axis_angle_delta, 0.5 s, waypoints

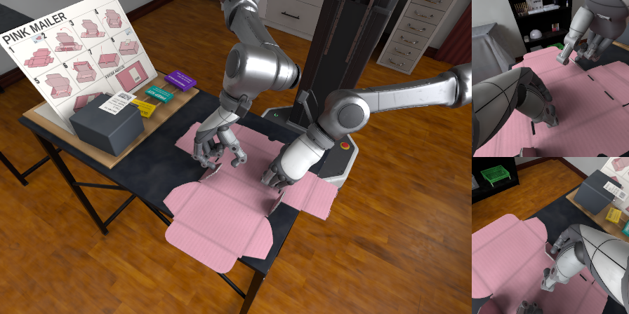R 717 -39 784, 11 44 -89, 36 -85 -38, 23, tips 15 23 122, 17 78 124, 7 47 80, -11 44 71. L 646 44 741, -7 -42 -90, -100 1 7, 2, tips 17 -35 118, 20 -60 119, 7 -46 79, -11 -44 70. Base. Camera 1060 160 1308, -57 -28 -78, -52 85 7

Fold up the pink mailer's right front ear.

right position: -5.2 -6.1 2.5; rotation: -0.97 0.01 -0.23 6.2; gripper: 2.4; thumb: 0.0 0.0 0.0; index: 0.0 0.1 0.0; middle: 0.0 0.0 -0.1; ring: 0.0 0.0 -0.1
left position: -0.2 0.1 -1.7; rotation: -0.67 0.73 0.11 0.6; gripper: 1.1; thumb: -0.1 0.4 0.4; index: -0.2 -0.9 0.5; middle: 0.0 0.0 0.0; ring: 0.0 0.0 -0.1
base: 0.0 0.0 0.0
